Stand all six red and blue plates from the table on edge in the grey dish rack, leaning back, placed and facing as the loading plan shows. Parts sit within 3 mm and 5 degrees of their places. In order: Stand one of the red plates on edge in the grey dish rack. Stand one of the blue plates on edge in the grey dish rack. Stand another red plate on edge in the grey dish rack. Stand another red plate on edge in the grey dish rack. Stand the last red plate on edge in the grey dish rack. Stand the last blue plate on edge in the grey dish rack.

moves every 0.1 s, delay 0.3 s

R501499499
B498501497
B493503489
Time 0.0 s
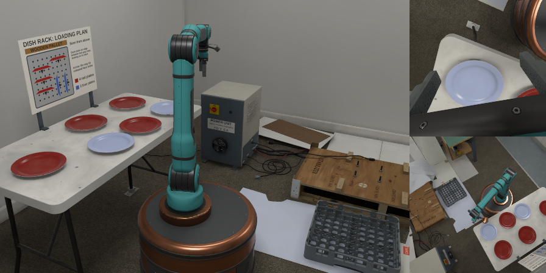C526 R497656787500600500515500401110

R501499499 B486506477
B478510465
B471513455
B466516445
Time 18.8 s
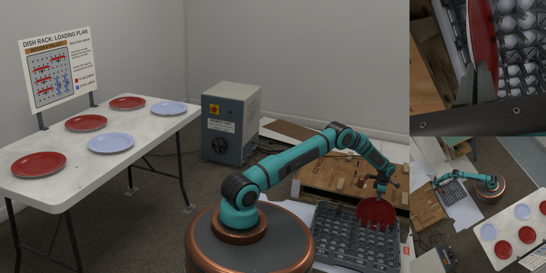C526 R767841740504600508459509409003

R500500500500500500540
R499499500500500500526
hold
hold
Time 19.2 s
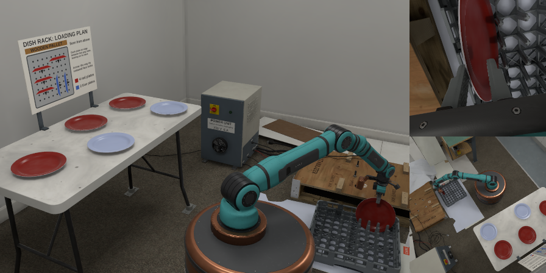C526 R768843740503600506459507409037

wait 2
R500485499
R498471499
R489455500500502502500
R477447502499503504500
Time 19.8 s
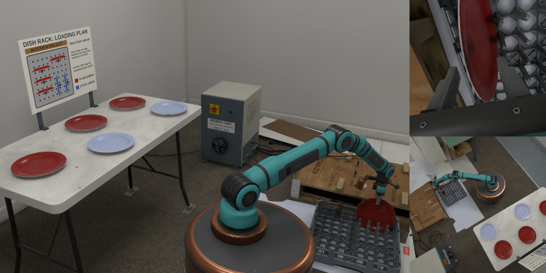C526 R767843740503600506459507409052

R461447506498505506500
R448451508497506508500
R437457510497508510500
R432461511496509511500
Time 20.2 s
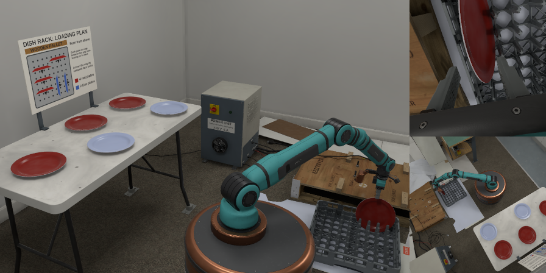C526 R764830741501600506457506410052

R429464510496509511500
R428466510496509511500
R426467509496509511500
R427468508496509511500
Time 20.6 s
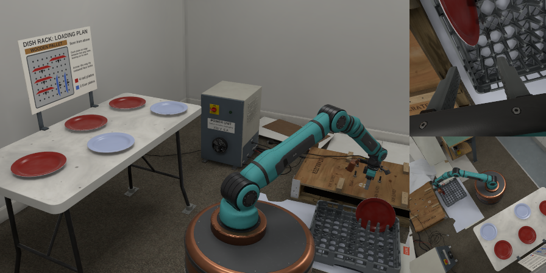C526 R745817744492600503449499414052

R426468508496509511500
R427467508496509510500
R427467509496509510500
R427466509496510510500
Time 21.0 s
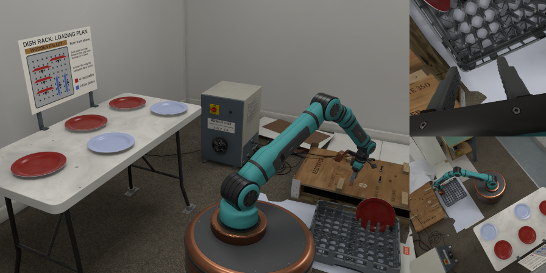C526 R722807747481598500442489419052

R427466509496510510500
R427465509497510510500
R428465509497509510500
R428465510497509510500
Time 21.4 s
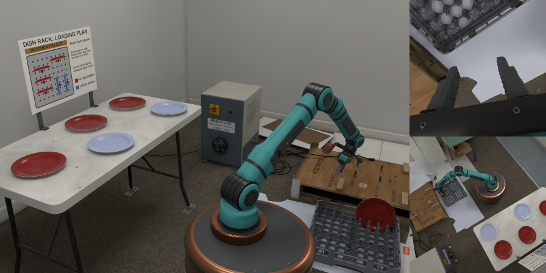C526 R697796750470595499435478427052

R428465510497510510500
R428465511497510510500
R428465511497510510500
R428465511497509510500
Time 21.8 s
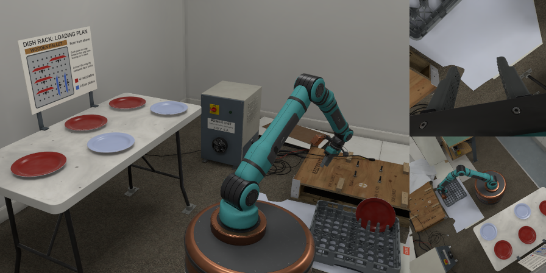C526 R674785753461592499430470435052

R429465511497509511500
R429465511497510511500
R429466510496510511500
R428465510496510511500
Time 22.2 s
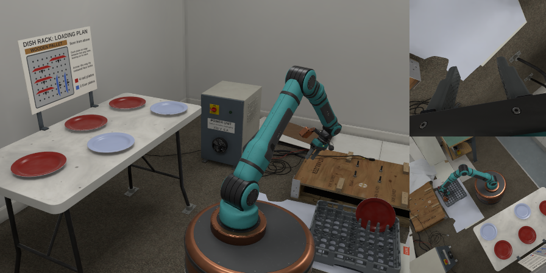C526 R655776756453588501427461443052

R428466510496509510500
R428465510497509511500
R428465510497509511500
R429466509496510511500
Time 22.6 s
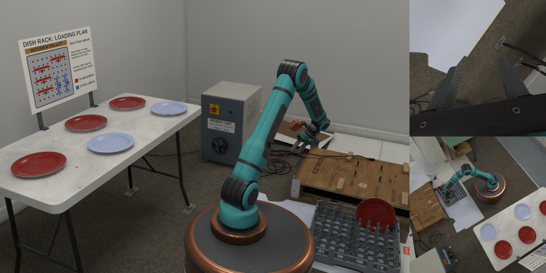C526 R632766759443582503427451453052

R428466509496509511500
R429466508496509511500
R429465509496509511500
R428465508496509510500
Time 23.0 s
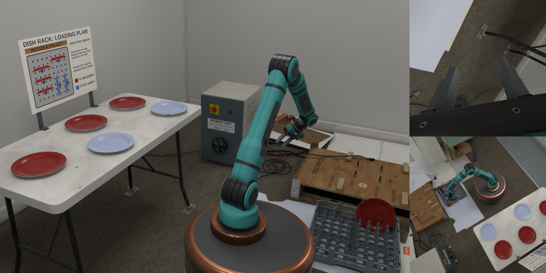C526 R607754763434575506429440464052

R428465508497509510500
R428466507497509510500
R429466507497510511500
R429466507496510511500
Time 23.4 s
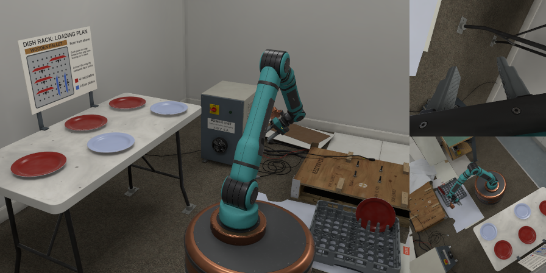C526 R584743766427568510432432473052

R429465508496509511500
R429465509496509510500
R430465509497509510500
R430464509497509510500
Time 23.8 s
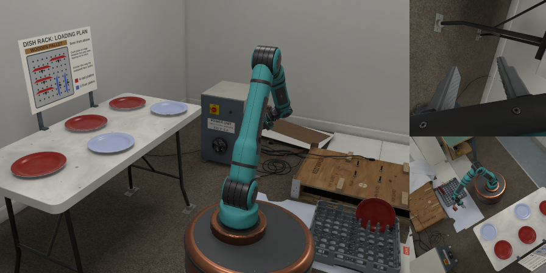C526 R562733768422560515438424483052

R430464510497509510500
R431463511497509510500
R431463512496509509500
R431463511496509509500
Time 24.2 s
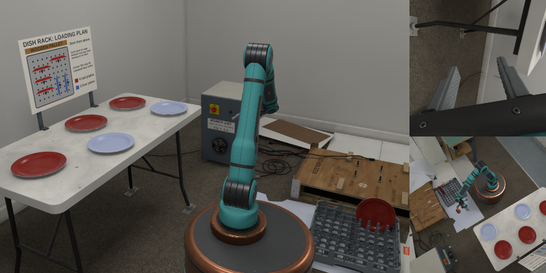C526 R543724771418554520444418491052

R431463511496508509500
R431463511496508510500
R431464511496508510500
R431465510496507509500
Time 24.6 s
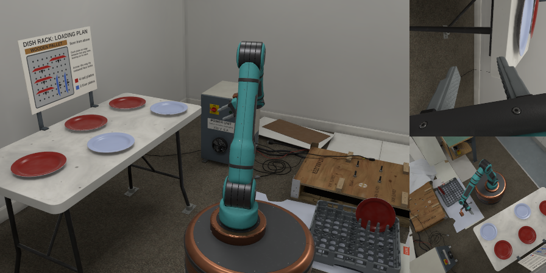C526 R518712775415546526452412501052

R434469509497506509500
R438475508497506508500
R447484507497505507500
R456492506
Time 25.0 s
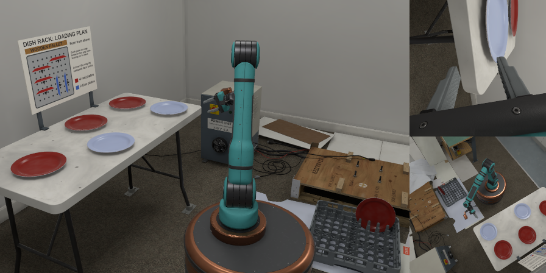C526 R499702779414540530460409507052

R469498505499502503500
R480502503
R490502501
R496501500500500501500
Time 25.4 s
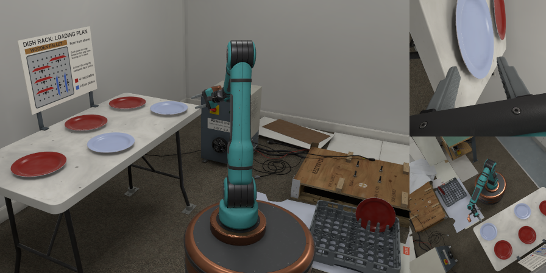C526 R483698781413535533467407512052

hold
hold
hold
hold
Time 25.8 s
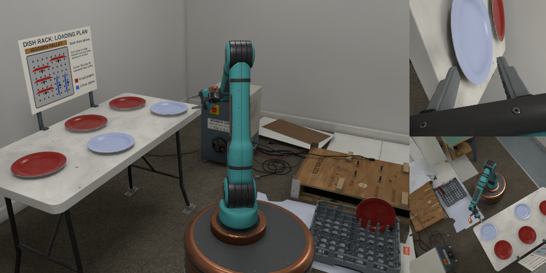C526 R479699782412534534468406512052

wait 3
R501499498
hold
hold
R500498499
hold
hold
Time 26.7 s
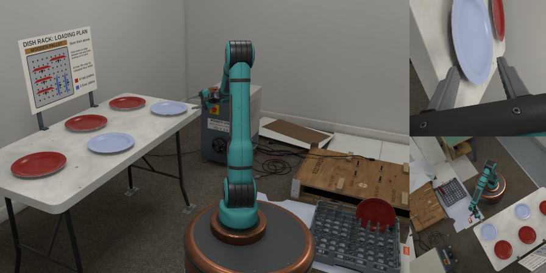C526 R479699782412534534468406513052

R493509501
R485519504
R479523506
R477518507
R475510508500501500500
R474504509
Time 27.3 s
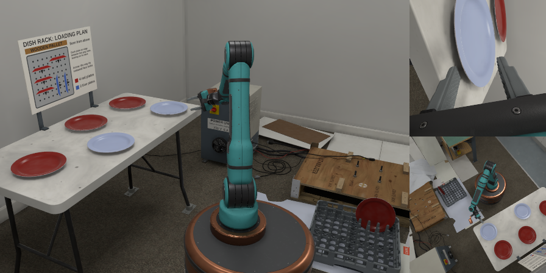C526 R476703783412534534468406513052

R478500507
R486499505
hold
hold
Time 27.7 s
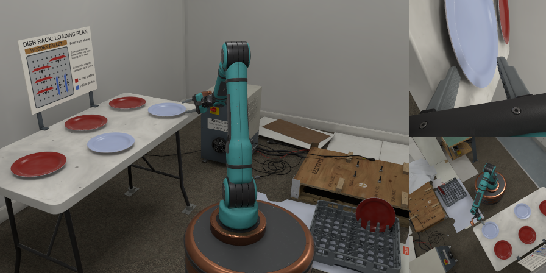C526 R468706786413534534468406513052

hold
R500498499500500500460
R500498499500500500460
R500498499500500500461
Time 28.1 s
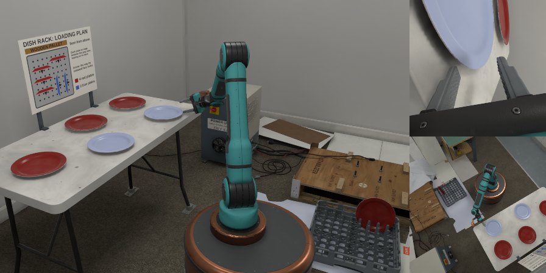C526 R466706787413534534468406513052

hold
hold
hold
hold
